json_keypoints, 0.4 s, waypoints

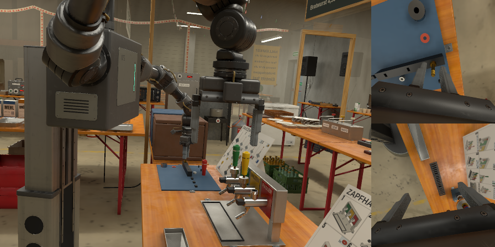R 437 -360 1170, 0 0 -100, 99 17 0, 110. L 277 751 841, 0 0 -100, 26 97 0, 30. Base. Camera 409 -988 1287, -8 99 -15, 99 9 7
{"right": {"points": [437.1, -360.3, 1289.7, 372.9, -371.1, 1169.8, 501.0, -348.9, 1169.7]}, "left": {"points": [277.6, 750.9, 961.2, 283.5, 775.1, 841.2, 270.5, 726.7, 841.2]}, "base": [0.0, 0.0, 0.000]}

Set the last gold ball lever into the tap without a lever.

{"right": {"points": [436.9, -360.8, 1289.6, 372.7, -371.5, 1169.7, 500.8, -349.4, 1169.6]}, "left": {"points": [277.1, 750.8, 959.7, 282.2, 771.2, 839.7, 271.2, 730.5, 839.7]}, "base": [0.0, 0.1, 0.000]}
